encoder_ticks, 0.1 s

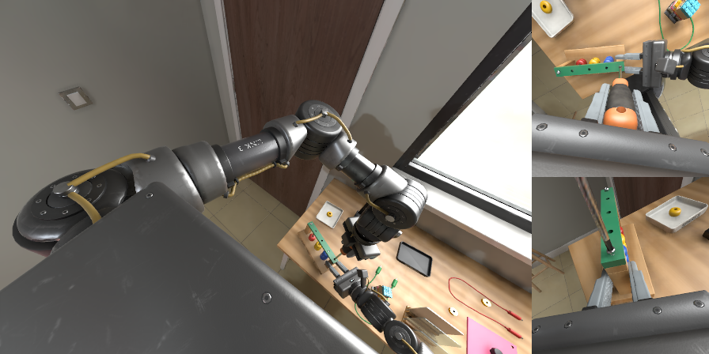R joints 15 32 -68 84 -5 3 -154, 413 -73 73, 43 77 -47, 87 -49 0, 24. L joints 85 -12 -108 88 -72 -4 -38, 414 -70 265, 0 -1 -100, -74 -68 0, 33. Torso joints 939. Base. Camera 111 44 869, 50 36 -78, 59 -81 0
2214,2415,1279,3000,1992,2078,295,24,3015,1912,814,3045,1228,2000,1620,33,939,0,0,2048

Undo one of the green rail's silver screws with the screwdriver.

2214,2413,1279,2995,1992,2080,293,18,3005,1909,814,3040,1221,1988,1994,0,941,0,0,2048
